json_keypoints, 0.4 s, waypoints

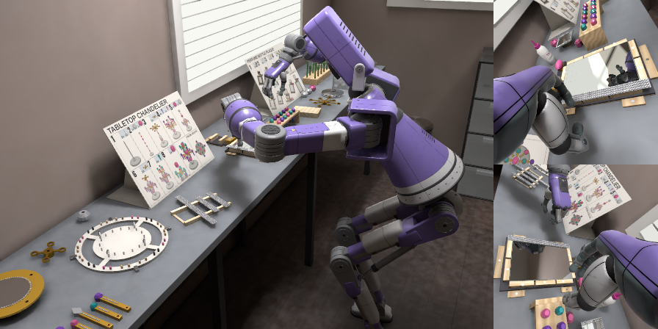R 471 -231 203, 0 0 -100, 71 70 0, 35, tips 15 22 125, 23 71 125, 6 72 126, -10 40 66. L 552 26 82, 0 0 -100, -20 98 0, 16, tips 17 -25 107, 17 -68 108, 7 -44 74, -10 -40 66. Base. Camera 76 1629 827, 25 -86 -45, -97 -26 -3
{"right": {"points": [471.0, -230.8, 323.3, 451.3, -250.1, 203.4, 490.0, -211.7, 203.2], "thumb": [14.6, 21.8, 124.6], "index": [23.4, 71.0, 125.4], "middle": [5.9, 71.7, 125.6], "ring": [-10.0, 40.1, 66.3]}, "left": {"points": [551.9, 26.2, 202.2, 548.7, 43.2, 82.1, 555.8, 8.4, 82.2], "thumb": [17.0, -25.2, 106.7], "index": [17.5, -67.9, 107.7], "middle": [6.6, -43.5, 74.0], "ring": [-9.9, -40.3, 65.9]}, "base": [0.0, 0.0, 0.000]}

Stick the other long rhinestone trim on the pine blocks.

{"right": {"points": [470.6, -230.8, 323.8, 450.8, -250.2, 203.9, 489.6, -211.8, 203.8], "thumb": [14.7, 22.1, 124.6], "index": [23.4, 70.3, 125.3], "middle": [6.9, 71.8, 125.6], "ring": [-10.0, 40.1, 66.4]}, "left": {"points": [560.7, 111.0, 202.2, 548.7, 124.3, 82.2, 572.2, 97.3, 82.2], "thumb": [17.1, -25.4, 106.7], "index": [17.5, -68.0, 107.7], "middle": [6.6, -43.6, 74.1], "ring": [-10.0, -40.8, 64.7]}, "base": [0.3, -1.3, -0.001]}
